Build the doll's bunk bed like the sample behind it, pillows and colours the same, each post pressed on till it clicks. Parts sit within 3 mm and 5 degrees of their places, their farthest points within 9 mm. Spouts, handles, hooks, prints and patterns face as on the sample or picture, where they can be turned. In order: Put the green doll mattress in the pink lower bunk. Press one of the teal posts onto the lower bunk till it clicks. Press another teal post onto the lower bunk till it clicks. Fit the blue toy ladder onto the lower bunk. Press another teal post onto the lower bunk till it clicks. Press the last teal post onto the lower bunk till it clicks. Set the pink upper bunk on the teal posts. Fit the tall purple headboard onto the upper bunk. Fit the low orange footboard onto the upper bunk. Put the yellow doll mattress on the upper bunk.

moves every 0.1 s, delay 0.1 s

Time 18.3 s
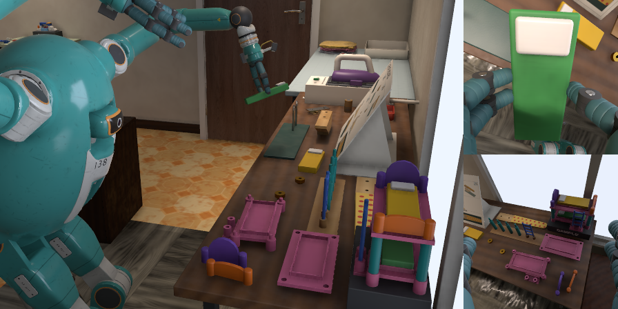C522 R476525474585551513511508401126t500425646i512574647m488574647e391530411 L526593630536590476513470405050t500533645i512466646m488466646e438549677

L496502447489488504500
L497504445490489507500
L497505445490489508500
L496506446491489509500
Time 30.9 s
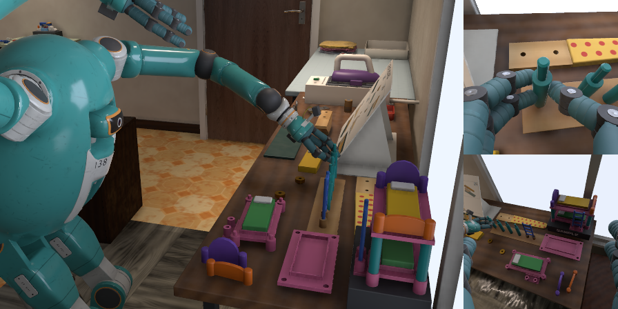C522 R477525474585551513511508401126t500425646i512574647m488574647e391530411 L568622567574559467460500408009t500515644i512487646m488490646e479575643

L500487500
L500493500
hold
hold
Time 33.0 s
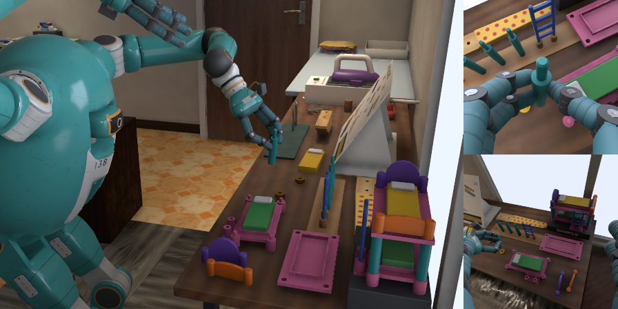C522 R477525474585551513511507401126t500425646i512574647m488574647e391530411 L521600527555575463432514428009t500514644i512487646m488490646e489557622

L492498447493511499500
L496499446492511499500
L501503447492510499500t500472485i500526487m500521489
L504505449491510499500t500469482i500528485m500524487
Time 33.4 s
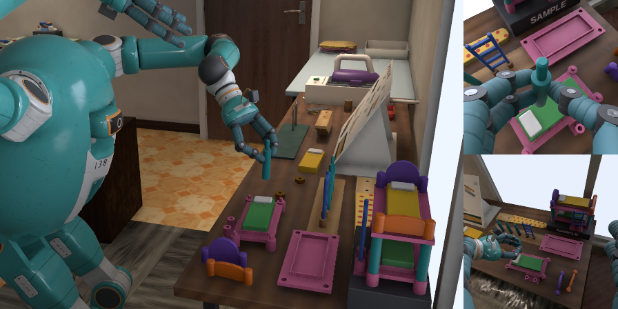C522 R477525474585551513511507401126t500425646i512574647m488574647e391530411 L518599504548570448422508438009t500514644i512487646m488490646e491562607

L506511457492510499500t500466478i500531482m500527484
L506518467493508499500t500465476i500532481m500528483
L505528481493507499500
L503533492494507499500t500465477
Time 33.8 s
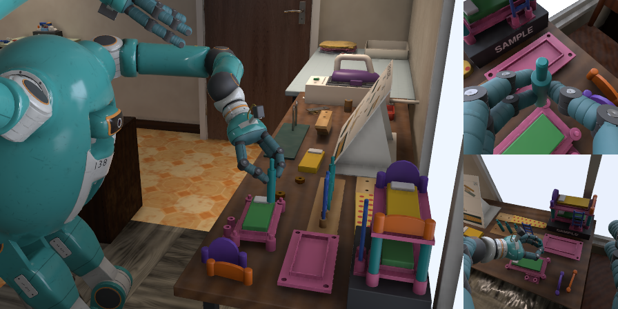C522 R477525474585551513511507401126t500425646i512574647m488574647e391530411 L520605486541563434414503449008t500514644i512487646m488490646e491571599

L501531498496505500500
L500522500t500469482i500529484m500525486
L499512500t500474486i500525487m500521489e499505500
Lt500475487i500524488m500520490
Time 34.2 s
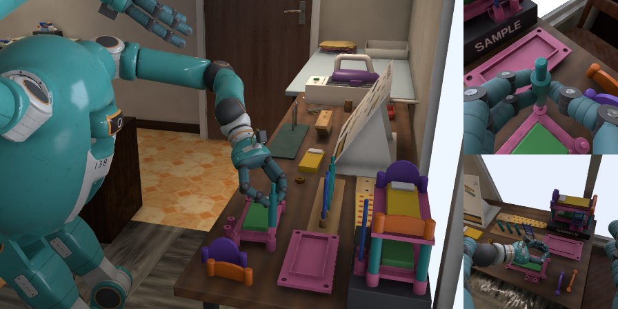C522 R477525474585551513511507401126t500425646i512574647m488574647e391530411 L520616485537560429411500453008t500514644i512487646m488489646e490577601

hold
hold
hold
hold
L500501500
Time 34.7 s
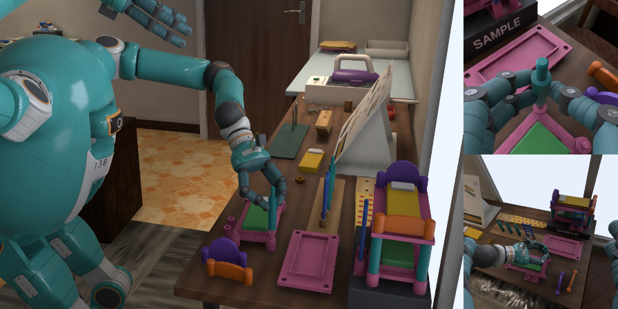C522 R477525474585551513511508401126t500425646i512574647m488574647e391530411 L520617485538560429412501453009t500514644i512487646m488490646e490577601

L500503499502500500500
L499505499503500500500
L499505499503500501500
L499506500
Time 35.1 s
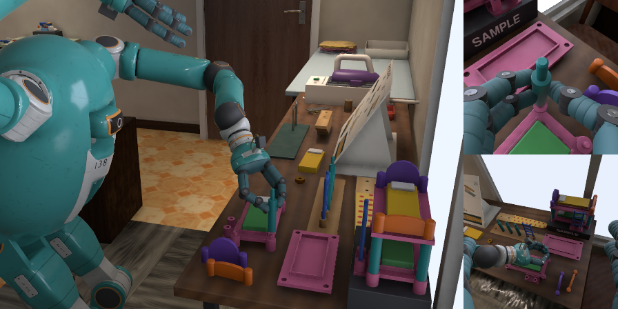C522 R477525474585551513511508401126t500425646i512574647m488574647e391530411 L520618485537563431412502453009t500514644i512487646m488490646e490577599

L500506500
L500507500
L500506500
L499505500
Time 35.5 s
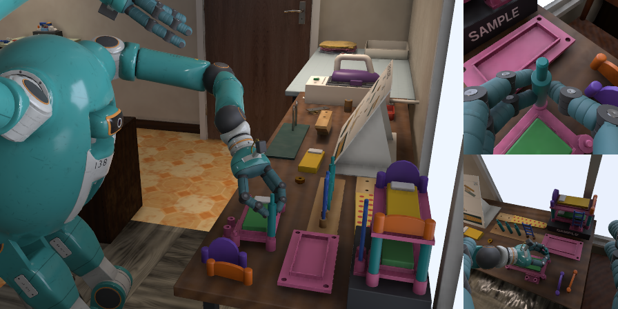C522 R477525474585551513511508401126t500425646i512574647m488574647e391530411 L520621485537563432412501453009t500514644i512487646m488490646e490578599

L500505500
L500506500
L500506500
L500507500t500473485i500526486m500521489
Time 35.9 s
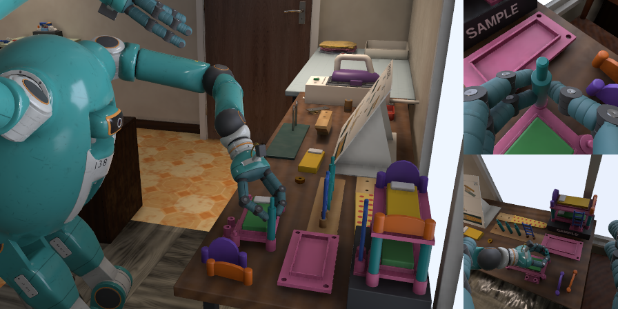C522 R476525474585551513511507401126t500425646i512574647m488574647e391530411 L520623485537563431412502453009t500514644i512487646m488490646e489579599

L500509500t500468481i500530483m500526486
L500511500t500465477i500533480m500528483
L500514500
L500516501i500533481
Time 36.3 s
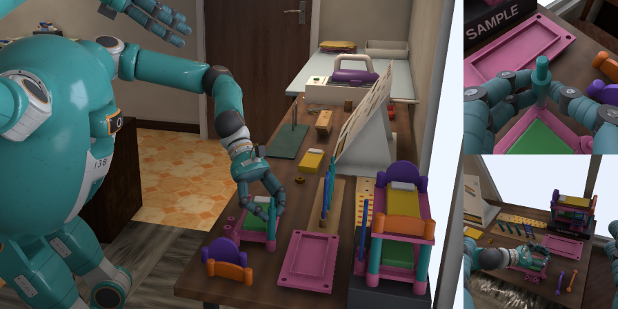C522 R476525474585551513511507401126t500425646i512574647m488574647e391530411 L520623485538562431411502454008t500514644i512487646m488489645e489580599

L499516501502500501500t500465476i500531482
hold
L500516501
hold
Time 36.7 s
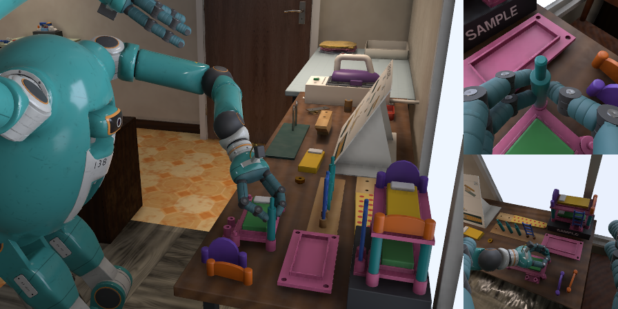C522 R476525474585551513511507401126t500425646i512574647m488574647e391531411 L520623485538561431411503454008t500513643i512487646m488489645e489581599

hold
hold
L500517501
L500518501
L500518501
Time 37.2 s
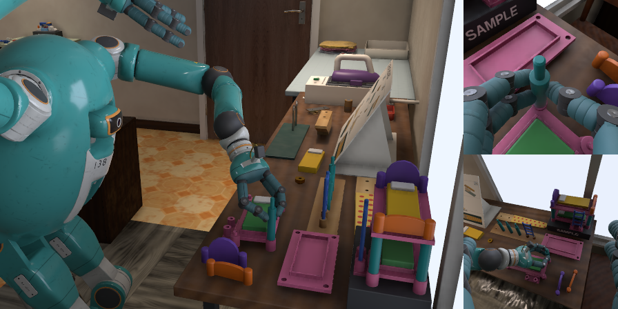C522 R476525475585551513511507401126t500425646i512574647m488574647e391531411 L520623485538561431411503454008t500513643i512486646m488489645e489581599

hold
hold
L500513501502500502500t500478488i500521491m500519491
L500509501501500501500t500496499i500504499m500504499
L501505500t500499500i500501500m500501500
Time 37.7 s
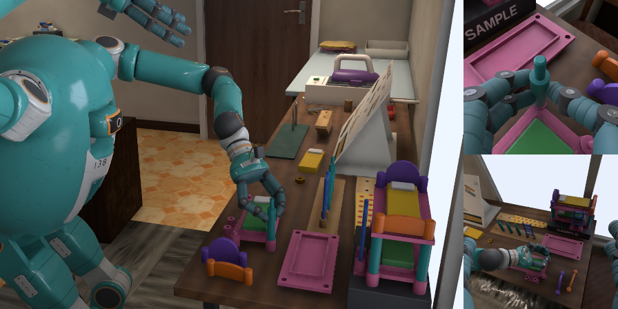C522 R476525474585551513511507401126t500425646i512574647m488574647e391531411 L520623485538561430411503454009t500513643i512486647m488488646e489581599

L501501500500500500500t500501500i500500499m500499500
L501500499t500501500i500499500m500498500
Lt500502500i500498500m500497500
Lt500506500i500493499m500492500
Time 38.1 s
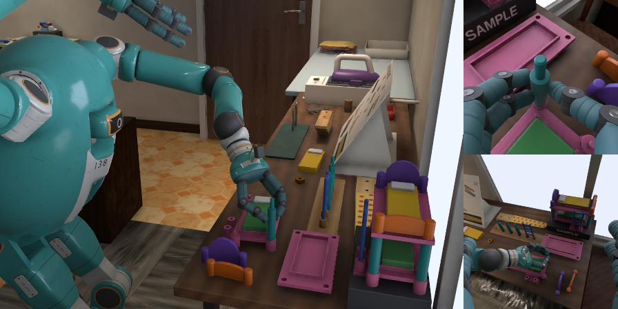C522 R476525474585551513511507401126t500425646i512574647m488574647e391530411 L520623485538561430411503454014t500516644i512483647m488486646e489581599

Lt500509501i500493499m500491500
Lt500506502i500496500m500494501
L499499501
L498492503t500500501
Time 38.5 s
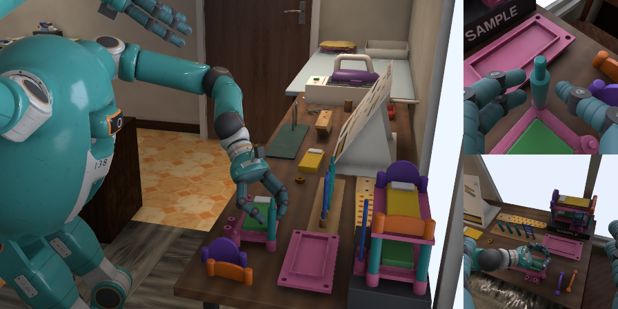C522 R476525474585551513511507401126t500425646i512574647m488574647e391530411 L520623485538561430411503454029t500523645i512478646m488478647e489581599

L497482506
L496471509
L495466511t500501500i500499500m500499500
L494463512e503474512
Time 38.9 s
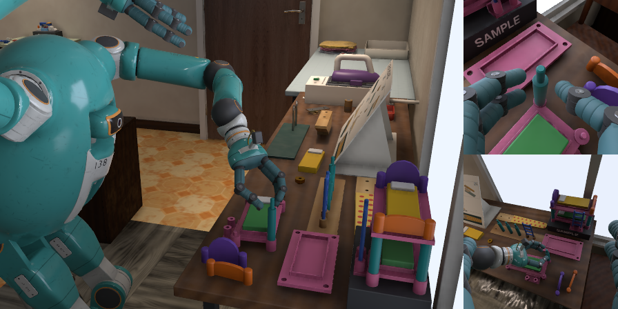C522 R477525474585551513511508401126t500425646i512574647m488574647e391530411 L518612488538561430411503454028t500523646i512478647m488478647e490574603

L496463513501499500500e503472512
L503462517504496500500
L511464522507494499500
L519468529509492498500
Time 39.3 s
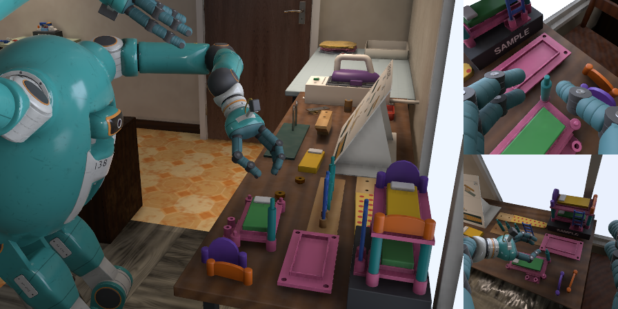C522 R477525474585551513511508401126t500425646i512574647m488574647e391531411 L519596496542564436414507450030t500524646i512477647m488477647e491561608

L523477535510491498500
L526487539511491497500
L528495541512490497500
L529502543511490497500
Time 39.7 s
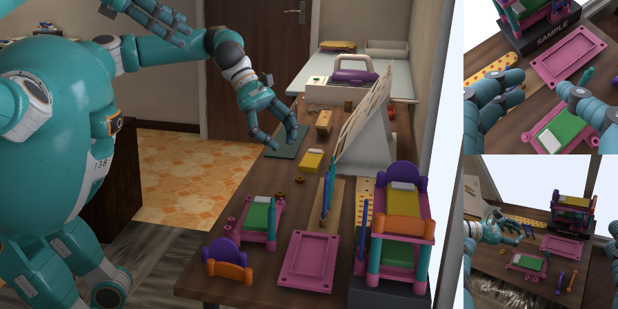C522 R477525474585551513511507401126t500425646i512574647m488574647e391531411 L530589512553571453422518440030t500524646i512477647m488477647e490552614

L529505543509491497500
L529507543505493498500e494497524
L528507543500494499500
L528509544495496500500
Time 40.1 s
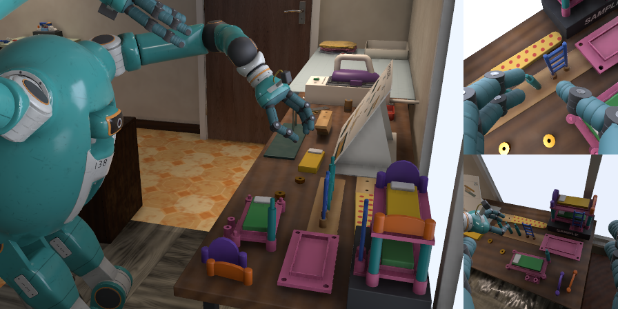C522 R477525474585551513511508401126t500425646i512574647m488574647e391530411 L543591531559572464430525434030t500524646i512477647m488477647e488551624

L528513544492497501500
L527518543489498501500
L525525539486500501500
L521532534485500501500
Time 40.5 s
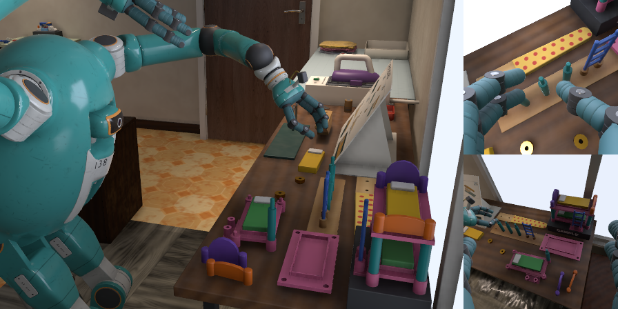C522 R477525474585551513511508401126t500425646i512574647m488574647e391531411 L554599549559567455431513429030t500524646i512477647m488477647e482559640

L517534528486500501500
L511529519489500500500
L507520511493500500500
L503510505497500500500
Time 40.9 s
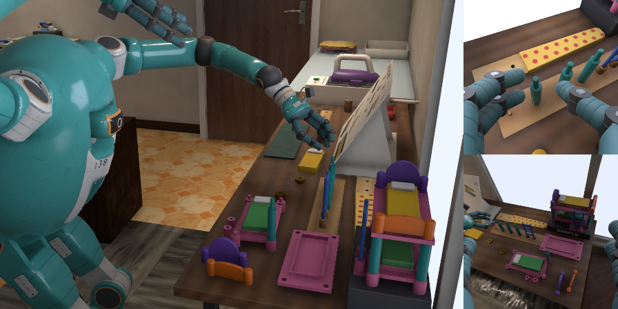C522 R477525474585551513511508401126t500425646i512574647m488574647e391530411 L560611558558559445431501428030t500524646i512477647m488477647e478567647

L501504501
hold
L500500500500500500500
L500501500
L503507498e503500496
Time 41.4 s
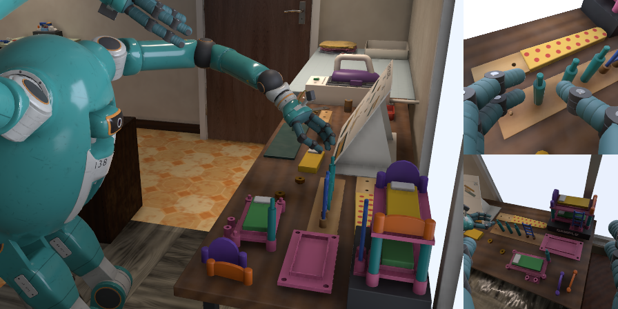C522 R477525474585551513511508401126t500425646i512574647m488574647e391530411 L560611558558559444431500428030t500524646i512477647m488477647e477568647

L506515495
L507522493
L507526493
L506525494
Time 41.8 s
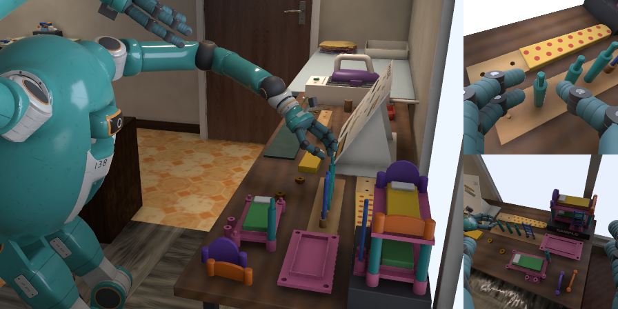C522 R477525474585551513511508401126t500425646i512574647m488574647e391530411 L563619556558559444431500428030t500524646i512477647m488477647e480572643

L505520495
L504515496
L503512498
L501507498
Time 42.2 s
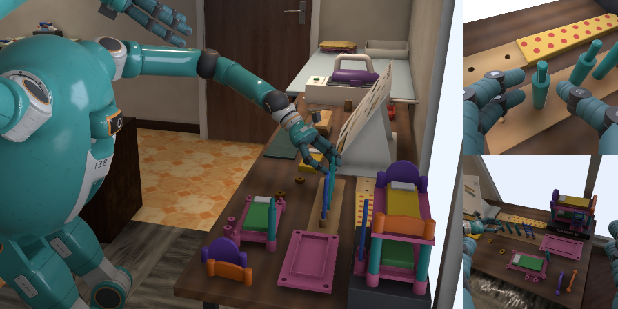C522 R477525474585551513511507401126t500425646i512574647m488574647e391530411 L565627554558559444431500428030t500524646i512477647m488477647e481576640

hold
hold
Lt500496500i500504500m500505500
Lt500495500i500505500
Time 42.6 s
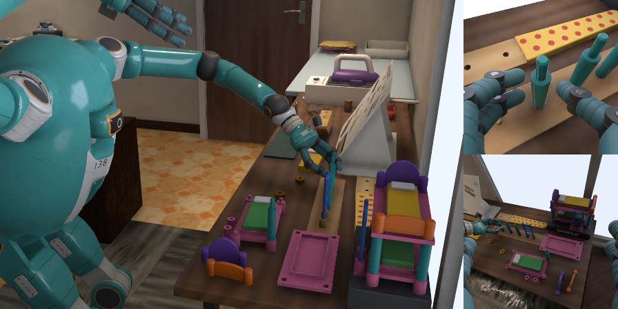C522 R477525474585551513511507401126t500425646i512574647m488574647e391530411 L565628554558559444431500428028t500523646i512478647m488478647e481577639

Lt500495500i500505500m500505500
Lt500495500i500505500m500506500
Lt500495500i500505500m500505500
Lt500495500i500505500m500506500
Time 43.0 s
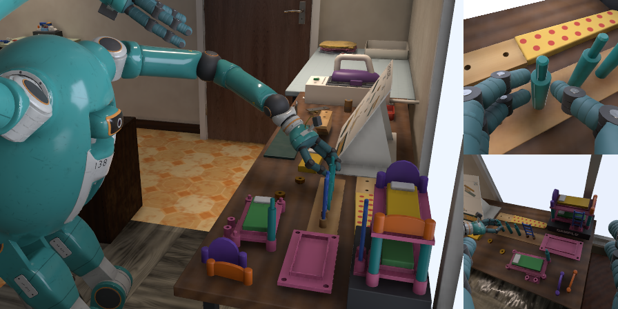C522 R477525474585551513511508401126t500425646i512574647m488574647e391530411 L565628554558559444431500428015t500517646i512484647m488484647e481577639

Lt500497500i500505500m500506500
Lt500492497i500506498m500506498
Lt500477488i500517492m500517492
Lt500464476i500527485m500527484
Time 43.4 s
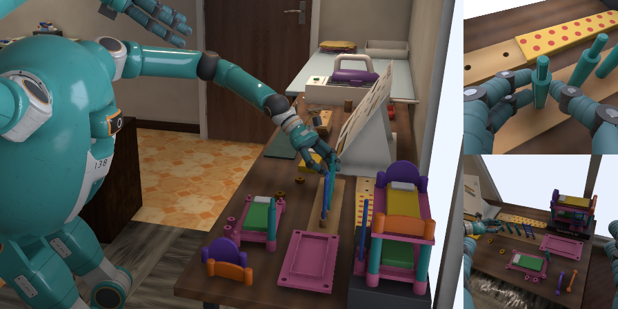C522 R477525474585551513511508401126t500425646i512574647m488574647e391530411 L565628554558559444431500428011t500515645i512486647m488487647e481577639

Lt500462473i500530483m500530482
L500495500t500463474i500530483m500531482
L501490500t500464476i500531483m500531483
L501485500
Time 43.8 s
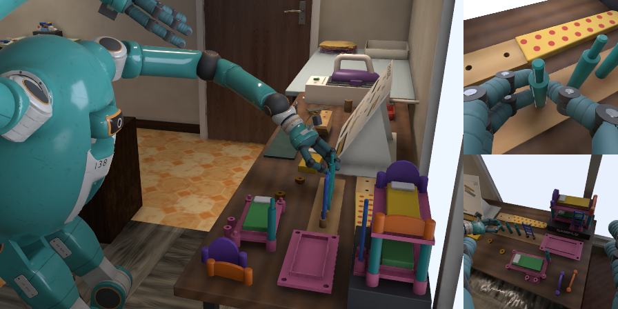C522 R477525474585551513511508401126t500425646i512574647m488574647e391530411 L565626554558559444431500428008t500513644i512487646m488487646e481576640

L500485500
L500486500
L500488499
L500492500
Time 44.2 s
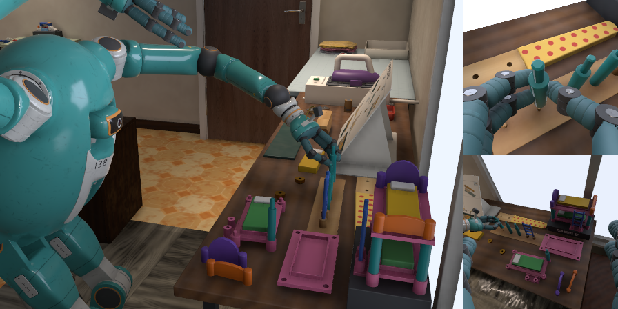C522 R477525474585551513511507401126t500425646i512574647m488574647e391530411 L565620554558559444431500428008t500513644i512487646m488487646e481573640

L500498500500500501500
hold
L500500500
L499499500
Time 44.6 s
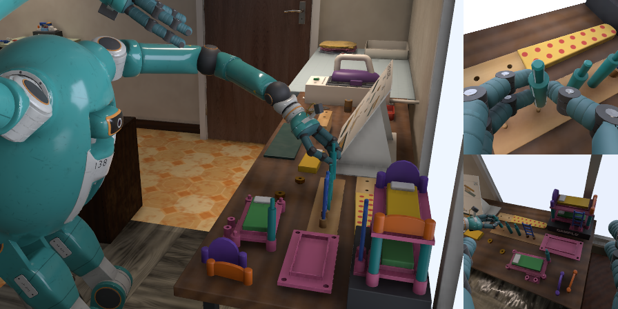C522 R477525474585551513511508401126t500425646i512574647m488574647e391530411 L565619554558559444431500428008t500513644i512487646m488487646e481572640

L494492500502500499500
L487484498505500499500
L477473496509500500500
L469466494512499500500
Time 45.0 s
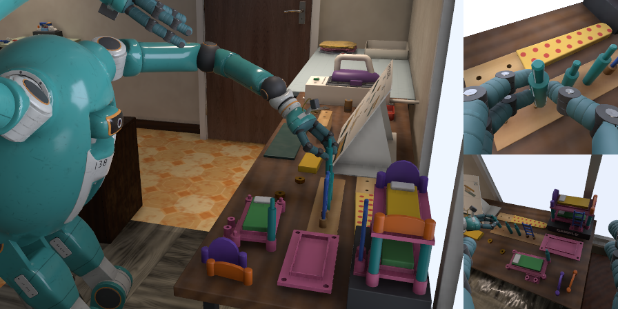C522 R477525474585551513511507401126t500425646i512574647m488574647e391531411 L559613553558563448431505428008t500513644i512487646m488487646e480568642

L463463492514499499500e501469499
L460465489514500500500e502469495
L458469486513500500500e504473490
L456475483512501501500e506477485
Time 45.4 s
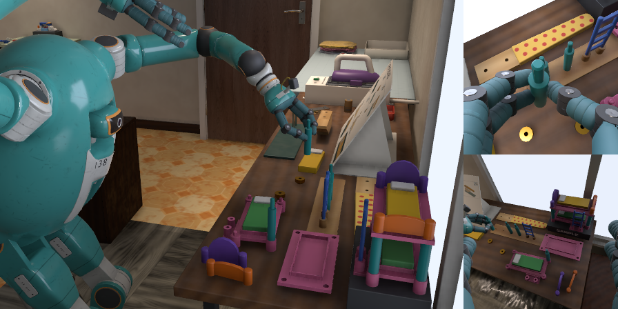C522 R476525474585551513511507401126t500425646i512574647m488574647e391530411 L543598549560571462432520430008t500513644i512487646m488487646e481555641

L454481478510502502500e508481481
L455484474506503502500e508483478
L456491470503504502500e509490477
L460493466500505502500
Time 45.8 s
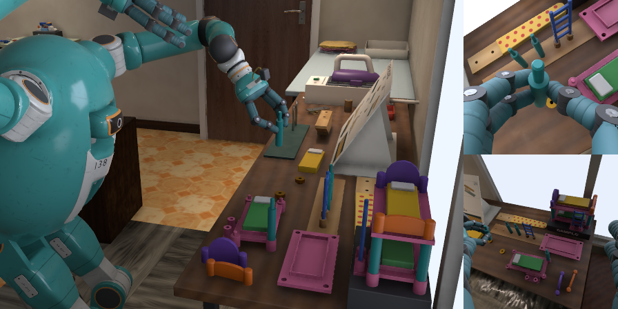C522 R476525474585551513511507401126t500425646i512574647m488574647e391530411 L523591539557575467429526435008t500513644i512487646m488487646e484549632

L464498461496507503500
L468499458493507503500
L472505455492508503500
L477510453491508503500
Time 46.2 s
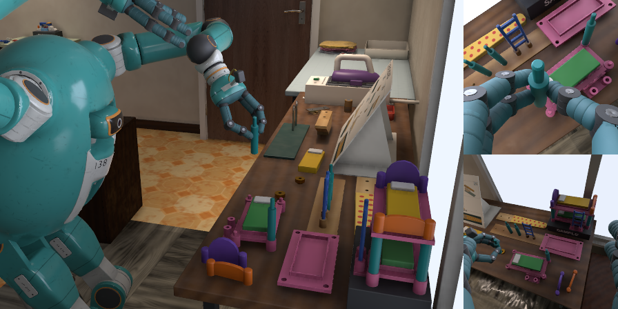C522 R477525474585551513511507401126t500425646i512574647m488574647e391530411 L509591521550574456421518441008t500513644i512487646m488487646e489551620

L482518454491508502500e507519472
L486523455491507501500t500465477i500531482m500531482
L489529457491507501500
L492534460492507501500
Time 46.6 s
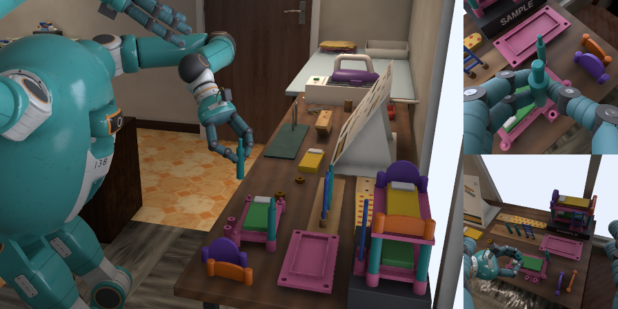C522 R477525474585551513511507401126t500425646i512574647m488574647e391530411 L502601501543569442415509448008t500513644i512487646m488487646e491561608

L495534466494506500500
L497532473496505500500
L498527484497503500500
L499520494
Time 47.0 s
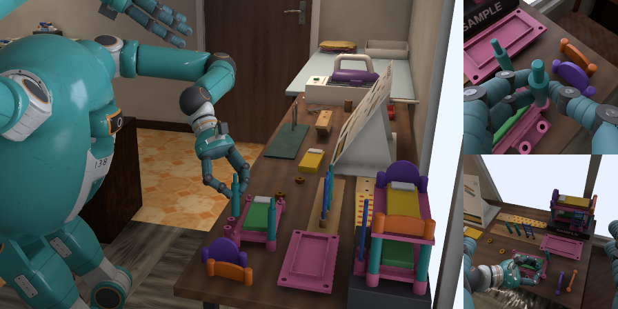C522 R477525474585551513511507401126t500425646i512574647m488574647e391530411 L500614489538565434411505454008t500513644i512487646m488487646e490574601

L500512499
L500504500
hold
hold
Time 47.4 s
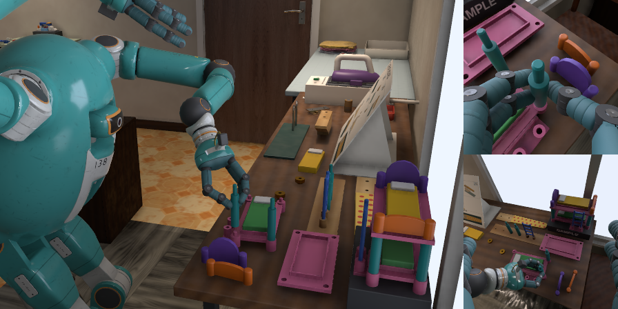C522 R477525474585551513511508401126t500425646i512574647m488574647e391530411 L500617488538565434411505454008t500513644i512487646m488487646e490576601

L500501500
L500503500
L500505499
L500506499500499500500
L500506499
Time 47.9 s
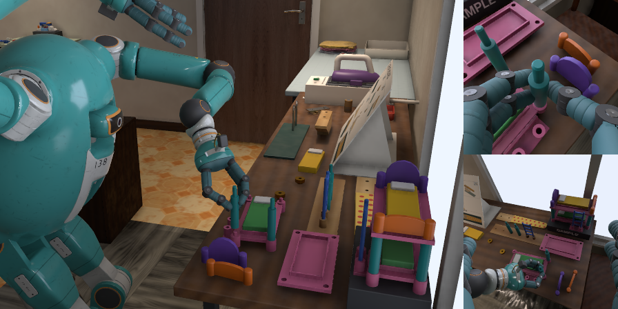C522 R477525474585551513511508401126t500425646i512574647m488574647e391530411 L500619488538565434411505454008t500513644i512487646m488487646e490578600

L500505500
L500505500
L500506500
L500506500
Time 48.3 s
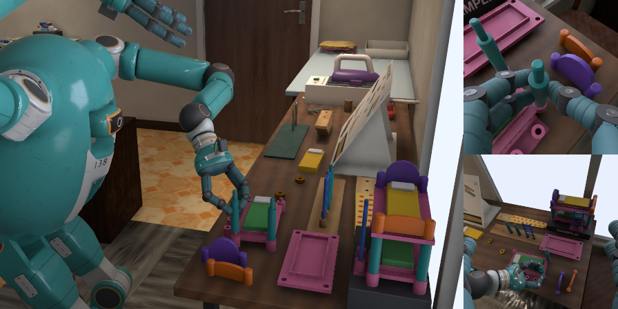C522 R477525474585551513511508401126t500425646i512574647m488574647e391530411 L500621488539565434412505453008t500513644i512487646m488487646e489579600

L500506500
L500506500t500465478i500532481
L500506500
L500507500e501501499
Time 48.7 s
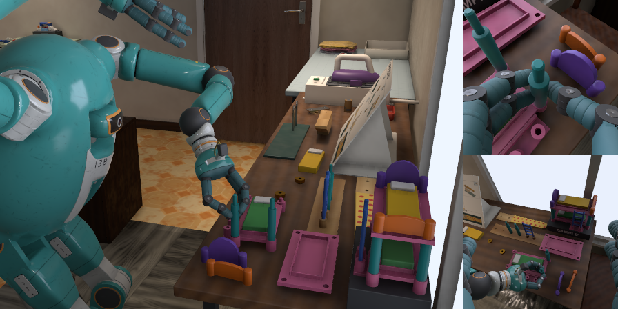C522 R476525474585551513511507401126t500425646i512574647m488574647e391530411 L500623488539565434412505453008t500513644i512487646m488487646e489581600

L500509500e500501499
L500512501
L500514501
L500516501t500464475i500530483m500531483
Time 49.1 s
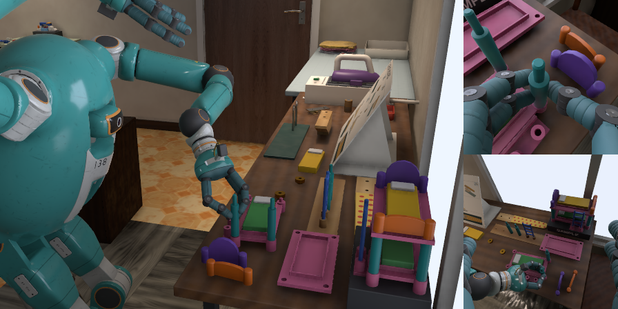C522 R476525474585551513511507401126t500425646i512574647m488574647e391530411 L500623488539563433412505453008t500513644i512487646m488487646e489580600

L500518501
L500519501
L500518501
hold
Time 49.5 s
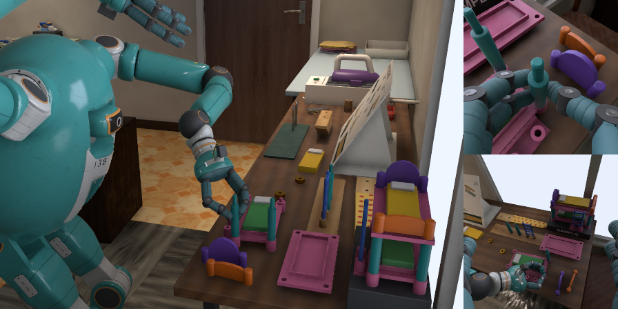C522 R476525475585551513511507401126t500425646i512574647m488574647e391530411 L500624488540563433412506453008t500512643i512486646m488487646e489581600

hold
L500517501t500466478i500530484m500530484
L500513501502500501500t500482491i500515494m500515494
L500509500501500501500t500501500i500501500m500501500
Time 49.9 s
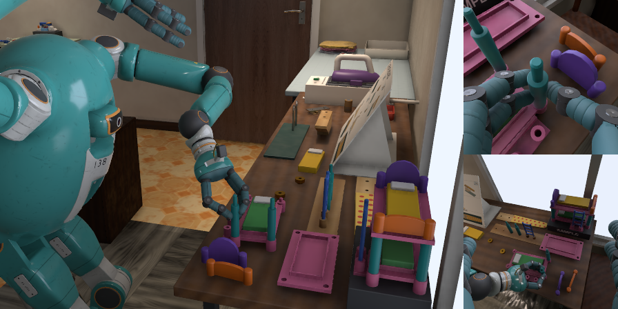C522 R476525475585551513511507401126t500425646i512574647m488574647e391530411 L500624488540563433412506453009t500512643i512486646m488486646e489581600

L500505500500500501500t500499500i500501500m500501500
L500501500t500501500i500501500m500501500
L500498499500500500500t500501500i500499500m500499500
L500498499t500503499i500497499m500497499
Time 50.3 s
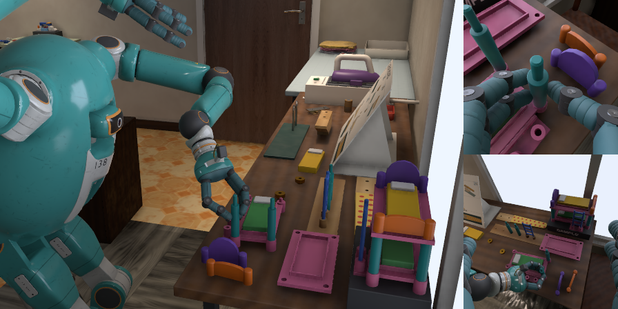C522 R477525474585551513511507401126t500425646i512574647m488574647e391530411 L500624488539563433412506453013t500515644i512484647m488485646e489581600

Lt500507500i500494499m500493500
Lt500508501i500494499m500493500
Lt500505501i500497500m500496500
L500499501t500502501m500499500
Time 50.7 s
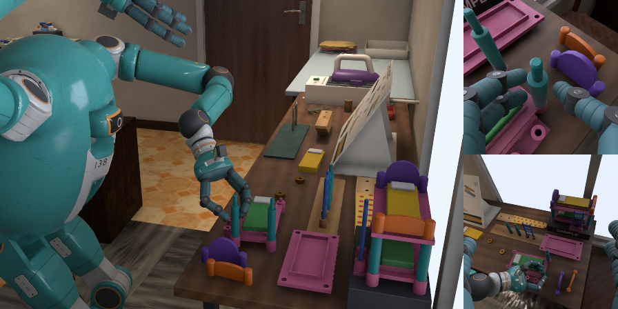C522 R476525474585551513511507401126t500425646i512574647m488574647e391530411 L500624488540563433412506453027t500522644i512478646m488478646e489581600

L499492503t500501501
L497482506
L495472508
L494466510
